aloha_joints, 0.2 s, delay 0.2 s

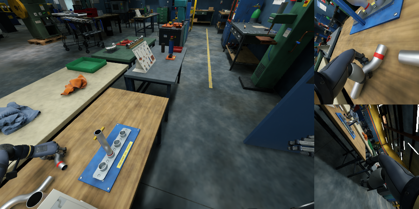R joints -5 116 -79 79 44 84 6, 259 -620 993, 53 9 -84, 44 82 36, 44, tips 15 17 124, 24 77 126, 6 76 125, -10 41 66, -21 39 59. L joints 26 46 -10 52 84 -75 -101, 526 493 777, 17 7 -98, -36 93 1, 24, tips 15 -27 124, 23 -65 125, 5 -66 125, -10 -40 60, -21 -39 55. Torso joints 731. Base. Head -10 42. Camera 132 -15 1449, 73 -13 -67, -17 -98 0
[0.447, 0.799, -0.171, 0.900, 1.467, -1.302, -1.771, 0.25, 0.015, -0.027, 0.124, 0.023, -0.065, 0.125, 0.005, -0.066, 0.125, -0.010, -0.040, 0.060, -0.021, -0.039, 0.055, -0.093, 2.028, -1.378, 1.373, 0.769, 1.473, 0.109, 0.46, 0.015, 0.017, 0.124, 0.024, 0.077, 0.126, 0.006, 0.076, 0.125, -0.010, 0.041, 0.066, -0.021, 0.039, 0.059, 0.731, 0.000, 0.000, 0.000, -0.173, 0.733]

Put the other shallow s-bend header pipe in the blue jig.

[0.428, 0.831, -0.156, 0.981, 1.474, -1.326, -1.708, 0.09, 0.019, -0.066, 0.107, 0.021, -0.044, 0.118, 0.005, -0.047, 0.117, -0.010, -0.041, 0.058, -0.021, -0.040, 0.052, -0.092, 2.026, -1.381, 1.371, 0.769, 1.476, 0.108, 0.46, 0.015, 0.017, 0.124, 0.023, 0.077, 0.126, 0.006, 0.076, 0.125, -0.010, 0.041, 0.066, -0.021, 0.039, 0.059, 0.731, 0.000, 0.000, 0.000, -0.174, 0.733]
